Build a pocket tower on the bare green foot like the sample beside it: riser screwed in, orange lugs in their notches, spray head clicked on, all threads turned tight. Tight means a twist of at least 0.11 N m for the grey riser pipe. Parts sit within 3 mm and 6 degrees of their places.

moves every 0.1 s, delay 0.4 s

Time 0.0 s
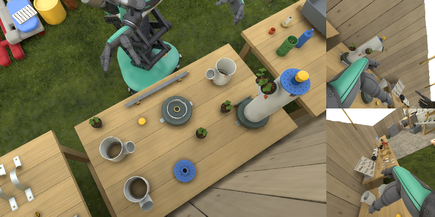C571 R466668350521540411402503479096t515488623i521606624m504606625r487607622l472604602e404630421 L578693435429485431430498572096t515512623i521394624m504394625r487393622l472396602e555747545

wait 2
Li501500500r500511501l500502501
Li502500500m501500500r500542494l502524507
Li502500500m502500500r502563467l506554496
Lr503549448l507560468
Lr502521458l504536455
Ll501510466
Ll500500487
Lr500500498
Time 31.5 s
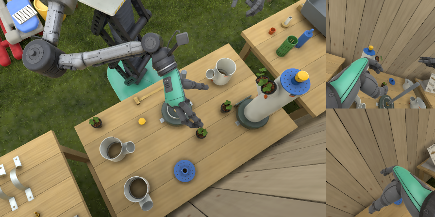C571 R531644303579558481476501403096t515488623i523606624m506606625r490540566l478539560e416637337 L575649397444548433424501565045t515484624i523423625m506423625r490460566l478461560e544660513

hold
R500500501
R503502504502498499500
R506504509505497497500
R509505513508495496500e499496499
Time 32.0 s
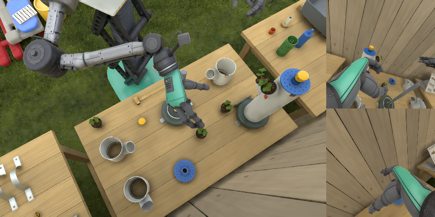C571 R531645303579558481476501403096t515488623i523606624m506606625r490540566l478539560e417637337 L576649397444548433424501565045t515484624i523423625m506423625r490460566l478461560e544660513

R511507518510493495500e498494499
R512507523513492493500e497493499
R513508529517492491500e496496500
R513509533520491490500e496494500
R513507536524491489500e495493500
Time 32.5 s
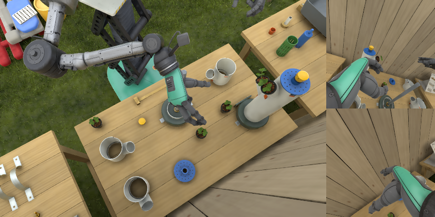C571 R534646307582556488480508402096t515488623i523606624m506606625r490540566l478539560e416637337 L575649397444548433424501565045t515484624i523423625m506423625r490460566l478461560e544660513

R513505540528492488500e495491499
R512501542532493487500e496491499
R511496542537494486500e495494500
R510489541542497485500e496493500
R509482539546499485500e498493500
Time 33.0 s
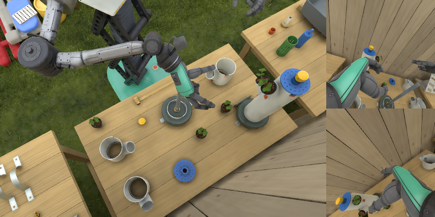C571 R541650323589542516497540408096t515488623i523606624m506606625r490540566l478539560e415634337 L575649397444548433424501565045t515484624i523423625m506423625r490460566l478461560e544660513

R508477535551502485500e497492499
R509470529556504485500e500493499
R509465520560506486500e502495499
R509461512563507488500e505496499
R509462504566508490500e505494498
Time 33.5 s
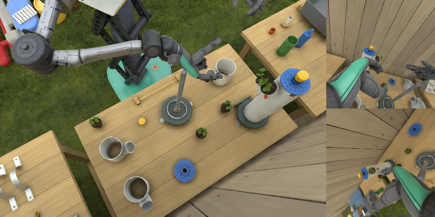C571 R547645344593499536519586453096t515488623i523606624m506606625r490540566l478539560e413630337 L575649397444548433424501565045t515484624i523423625m506423625r490460566l478461560e544660513

R509465497568508491500e508495498
R508470489569509492500
R507477484570509493500
R506484479570510494500e509493498
R505493476570511495500e509492498
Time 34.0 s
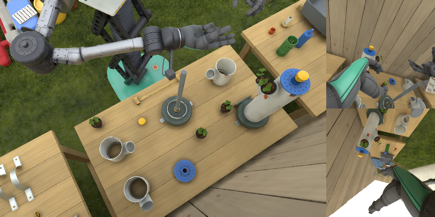C571 R552624351589456489543572555096t515488623i523606624m506606625r490540566l478539560e415627336 L575649397444548433424501565045t515484624i523423625m506423625r490460566l478461560e544660513

R503499474568513494500e509490498
R500509474566514495500e507490498
R497515475563516495500e508490499
R495520478560518495500e507489499 Le500499500
R492523481556520496500e508487500 Le501499500
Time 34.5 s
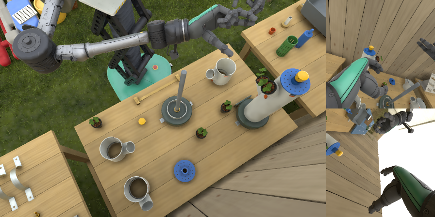C571 R555617339578497437560472575096t515488623i523606624m506606625r490540566l478539560e419622335 L575649397444548433424501565045t515484624i523423625m506423625r490460566l478461560e544660513

R489526484552522496500e506488500
R486526488548523496500e507487501
R484526491544524497500e506485501
R481526494540525498500e505487501
R479523496535525499500e504488501
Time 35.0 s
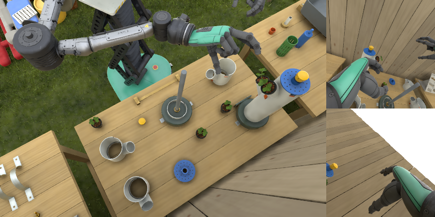C571 R552628328562554443566425502096t515488623i523606624m506606625r490540566l478539560e422618335 L575649397444548433424501565045t515484624i523423625m506423625r490460566l478461560e544660513

R478521499530525500500e504488501
R477518500525524501500e504486502
R478516501522523502500e505488502
R479513502518521502500e504489502
R481511502515518502500e503491502
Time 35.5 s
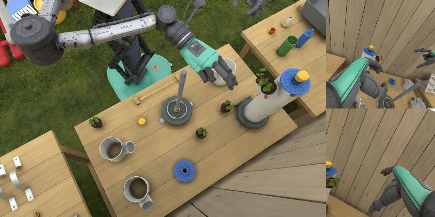C571 R541643325547585476541454421096t515488623i523606624m506606625r490540566l478539560e425610335 L575649397444548433424501565045t515484624i523423625m506423625r490460566l478461560e544660513

R482509502511515502500e500494501
R485506502509512502500e501496501
R489503502506510502500e502494501
R493503501504507501500
R496502501502503501500
